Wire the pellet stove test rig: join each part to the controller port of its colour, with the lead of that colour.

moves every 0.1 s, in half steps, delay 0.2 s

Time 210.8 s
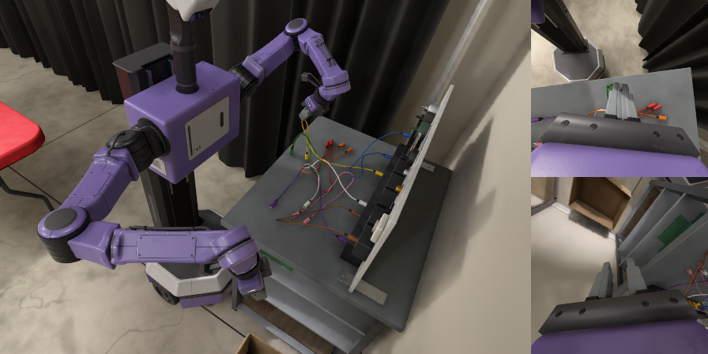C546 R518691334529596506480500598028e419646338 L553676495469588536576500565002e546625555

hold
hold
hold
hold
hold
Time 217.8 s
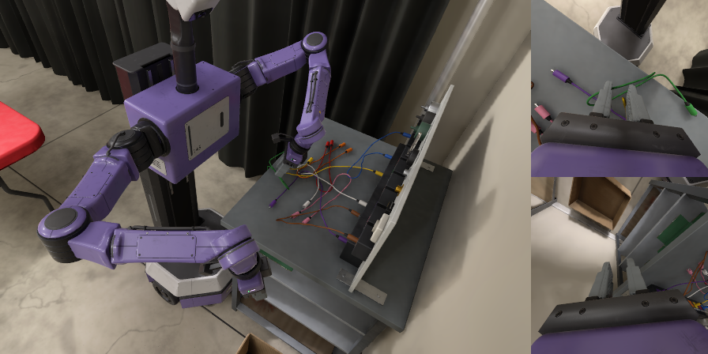C546 R518691334529596506480500598028e419646338 L534707455465593504518502598023e559625530

L507494472492624481500e511496435
R500500500 L505518478496604489500e513510441
L504536485498576493500e514522453
L502542491500546497500
L501536496
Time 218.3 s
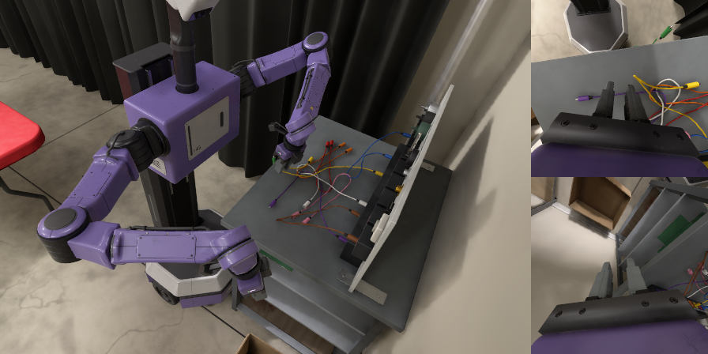C546 R517691334529596506480500598028e419646338 L535701450487598516581501558022e560622519

L501524498
L500516500
L500508500500502500500
hold
hold
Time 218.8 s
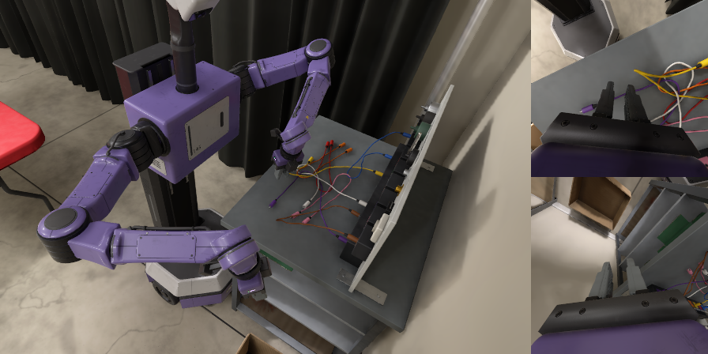C546 R518691334529596506480500598028e419646338 L535708449492598518591500540022e562626515

hold
L482494519508496503500
L463486540515494507500
L438478566527490511500e491478508
L424472583532488515500
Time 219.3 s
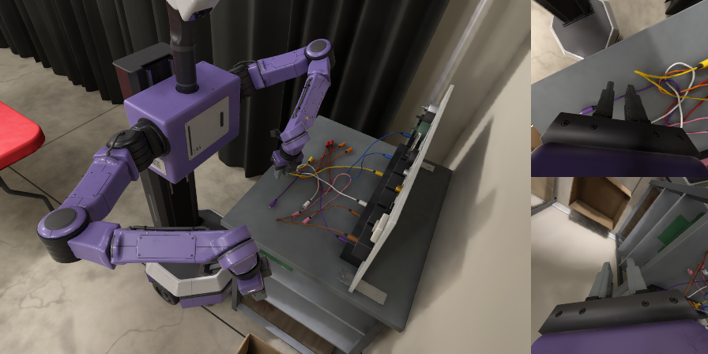C546 R518691334529596506480500598028e419646338 L535708450491598519591501540022e562626515

L423472582532486515500
L433476572527488514500
L451482553521492512500
L467488535515494510500
L481492521
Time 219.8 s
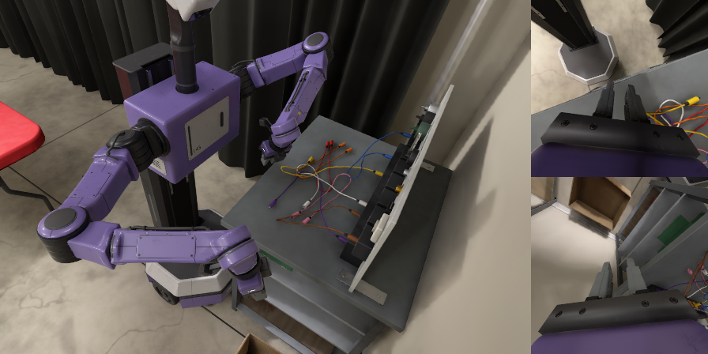C546 R517691334529596506480500598028e419646338 L522703463481592535588500547022e559621517

L489496511
hold
L498500503503500500500
L499500502
Le504506498
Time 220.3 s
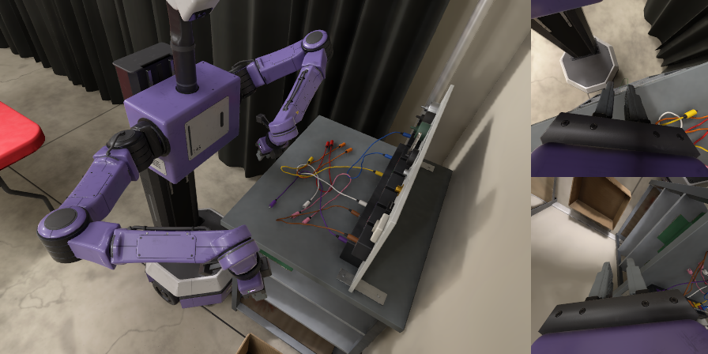C546 R518691334529596506480500598028e419646338 L518702467477589539587501549022e558620517

hold
hold
hold
L515496478488516499500
L532492454474534497500
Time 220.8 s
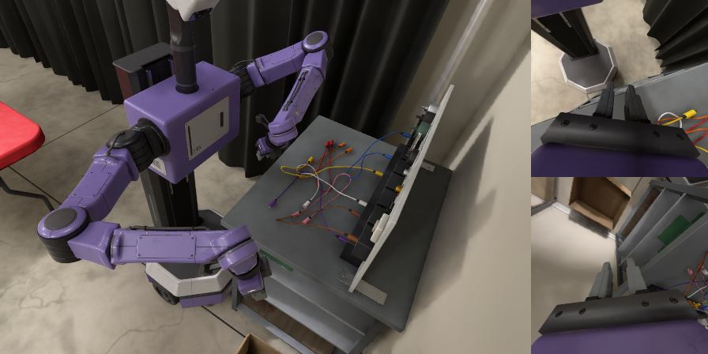C546 R518691334529596506480500598028e419646338 L518702467478589540587500549022e559620517

L555488414456560498500
L573484385442582500505e519540502
L583480359432602502500e527560501
L587474344427614506500e533580500
L585468338424618512500e532590498
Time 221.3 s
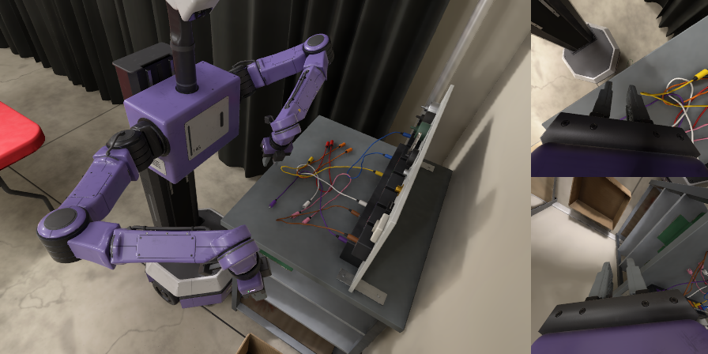C546 R517691334529596506480500598028e419646338 L526700455488596525598507520027e560622516

L582466338424620516500e530598491
L576478346426616523500e526606483
L567496360431608527500e521608470
L550526392445584525500e515604468
L534550425460558519500
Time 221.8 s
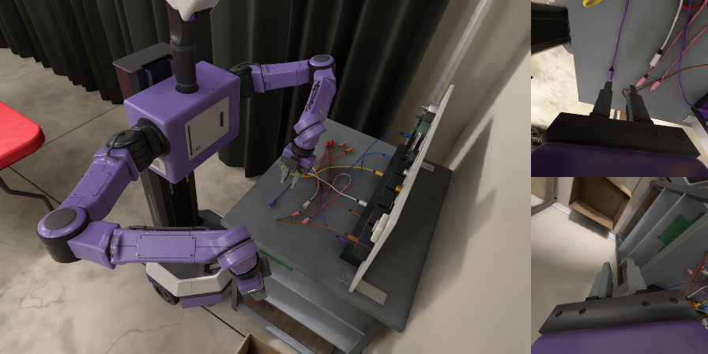C546 R517691334529596506480500598028e419646338 L541695425481597488581508442027e566638515

L517554460476532511500
L508546481
L502530494
L501518498497502500500
L501510498
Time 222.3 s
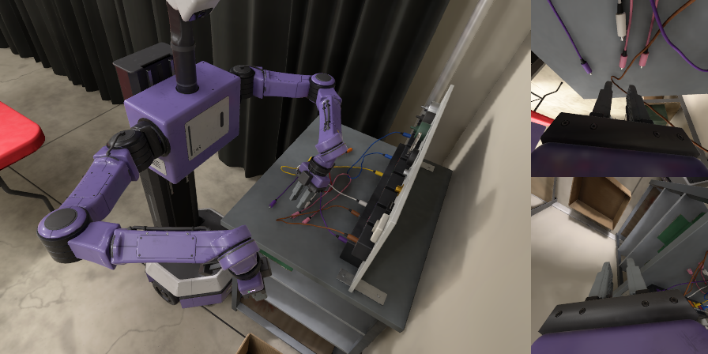C546 R518691334529596506480500598028e419646338 L546702413465591476558500418027e568653510

hold
hold
hold
L503520505500498500496
L510540510500494500494
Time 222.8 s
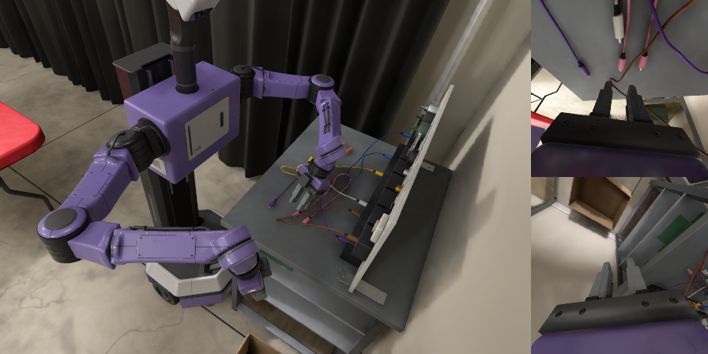C546 R518691334529596506480500598028e419646338 L546704412465590475557500418027e568655510

L514562514500492500500
R500500500 L516572515500492500500e499532514
L511566511e499530512
L505552507e498530506
L503534502
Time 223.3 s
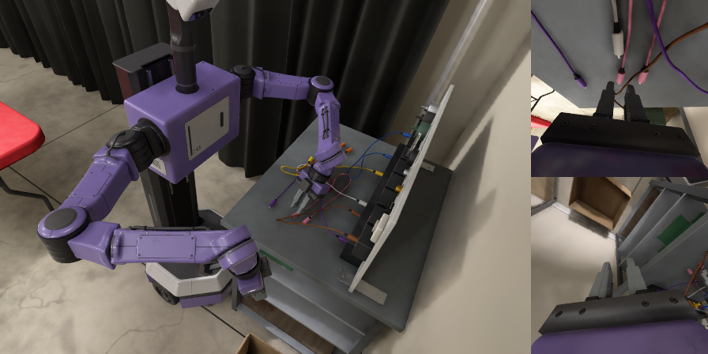C546 R518691334529596506480500598028e419646338 L548713414466590474560500420021e568658512

hold
L500508500
L500504500
hold
L500502500501500498479
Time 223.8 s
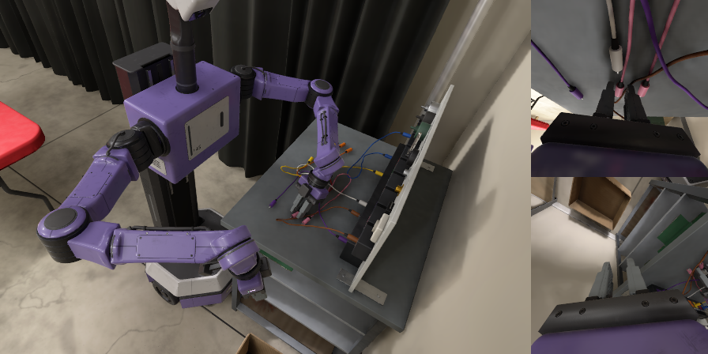C546 R517691334529596506480500598028e418646338 L549718415466590474561500420021e567661513

hold
hold
hold
hold
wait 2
L500474503502498501500
